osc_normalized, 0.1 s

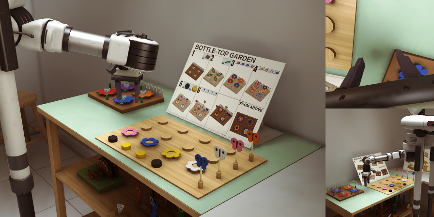R 687 -10 81, 2 -1 -100, -28 96 -2, 64. Base. Camera -360 -993 601, 73 57 -37, 61 -79 0

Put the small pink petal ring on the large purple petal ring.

[-0.132, -0.127, -0.004, -0.004, -0.002, 0.018, -0.17, 0.000, 0.000, 0.000]
